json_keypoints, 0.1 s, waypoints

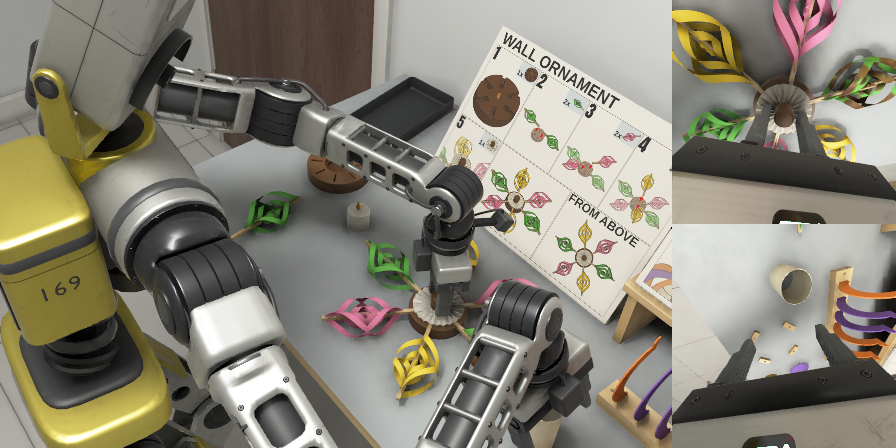R 373 -434 136, 27 -18 -95, 96 13 25, 84. L 430 -148 45, 0 0 -100, -43 -90 0, 35. Base. Camera -127 -742 974, 38 61 -70, 85 -53 0
{"right": {"points": [340.7, -412.3, 249.3, 323.4, -440.8, 122.8, 423.1, -427.2, 148.9]}, "left": {"points": [429.9, -147.9, 165.3, 418.4, -173.0, 45.3, 442.0, -122.8, 45.3]}, "base": [0.0, 0.0, 0.000]}

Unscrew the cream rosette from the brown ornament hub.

{"left": {"points": [430.4, -148.0, 164.8, 409.0, -165.5, 44.8, 452.3, -130.8, 44.8]}, "base": [0.4, 0.2, 0.000]}
